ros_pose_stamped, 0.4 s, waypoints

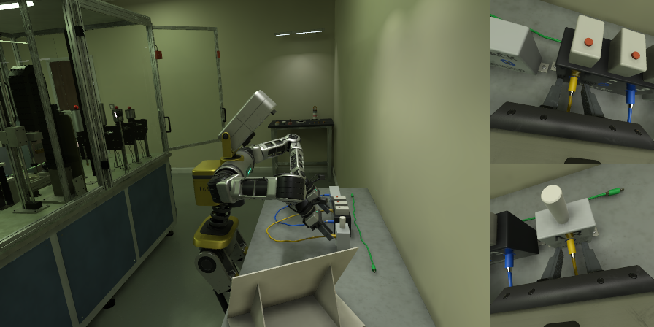R 446 -99 64, 64 -1 -77, -2 -100 0, 36. L 448 151 64, 64 1 -77, 2 -100 0, 36. Base. Camera 375 -1291 704, -20 94 -27, 98 19 -7
right_pose: {position: {x: 0.4456, y: -0.0994, z: 0.0641}, orientation: {x: 0.939, y: -0.009, z: 0.342, w: 0.002}}
right_gripper: {position: 0.0361}
left_pose: {position: {x: 0.4476, y: 0.1515, z: 0.0639}, orientation: {x: -0.939, y: -0.008, z: -0.343, w: 0.001}}
left_gripper: {position: 0.0365}
base: {forward: 0.0000, left: 0.0000, turn_left: 0.000}

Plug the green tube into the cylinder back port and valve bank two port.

right_pose: {position: {x: 0.4264, y: -0.1041, z: 0.1230}, orientation: {x: 0.939, y: -0.034, z: 0.343, w: 0.011}}
left_pose: {position: {x: 0.4305, y: 0.1670, z: 0.1166}, orientation: {x: -0.939, y: -0.041, z: -0.342, w: 0.013}}
base: {forward: -0.0002, left: 0.0000, turn_left: 0.000}
